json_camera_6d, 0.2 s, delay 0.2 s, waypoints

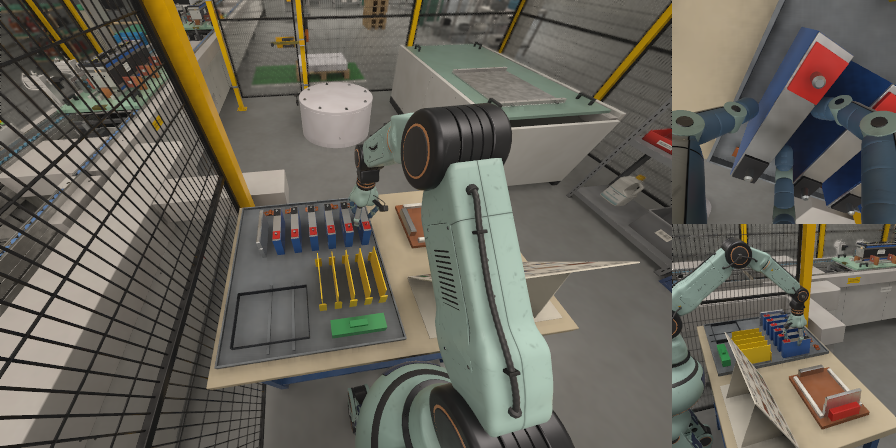R 92 -29 823, -1 63 77, -99 10 -10, 51, tips 0 -33 146, 29 17 146, -29 17 146. Base. Camera 705, 0 -64 -77
{"arm": {"position": [0.092, -0.029, 0.823], "rotation": [0.139, 0.767, -0.627, -0.990, 0.100, -0.097], "gripper": 0.051, "thumb": [0.000, -0.033, 0.146], "index": [0.029, 0.017, 0.146], "middle": [-0.029, 0.017, 0.146]}, "base": [0.000, 0.000, 0.000]}

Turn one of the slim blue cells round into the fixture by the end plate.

{"arm": {"position": [0.091, -0.029, 0.823], "rotation": [0.139, 0.767, -0.627, -0.990, 0.100, -0.096], "gripper": 0.027, "thumb": [0.000, -0.020, 0.146], "index": [0.018, 0.010, 0.146], "middle": [-0.017, 0.010, 0.146]}, "base": [-0.001, 0.000, 0.000]}
